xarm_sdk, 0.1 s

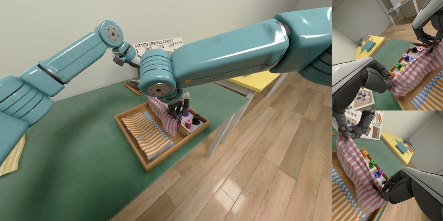R 523 -40 912, 0 0 -100, 75 -66 0, 0, tips 18 39 124, 22 53 123, 4 47 117. L 672 76 947, 0 0 -100, -48 88 0, 0, tips 17 -42 123, 22 -54 124, 5 -46 117. Base. Head 0 42. Camera 230 0 1198, 74 0 -67, 0 -100 0
right.set_servo_cartesian([522.8, -40.3, 911.5, -179.8, 0.0, 48.7])
right.set_gripper_position(0)
right.move_thumb(18.1, 39.4, 123.9)
right.move_index(21.9, 52.7, 123.0)
right.move_middle(4.4, 46.7, 117.4)
left.set_servo_cartesian([672.1, 76.3, 947.3, -180.0, 0.1, -151.5])
left.set_gripper_position(0)
left.move_thumb(17.2, -41.9, 123.3)
left.move_index(21.8, -54.0, 123.7)
left.move_middle(4.7, -46.1, 116.9)
base.move(0.0, 0.0, 0.0)
head.move(0.0, 42.0)

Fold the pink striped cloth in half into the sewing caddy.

right.set_servo_cartesian([525.8, -43.3, 894.5, -179.9, -0.1, 48.7])
right.move_thumb(17.9, 48.6, 120.8)
right.move_index(20.7, 44.1, 119.1)
right.move_middle(4.7, 44.3, 115.5)
left.set_servo_cartesian([675.1, 73.3, 935.3, -179.9, 0.2, -151.5])
left.move_thumb(17.9, -48.6, 121.0)
left.move_index(20.0, -45.7, 120.0)
left.move_middle(5.0, -45.1, 116.5)
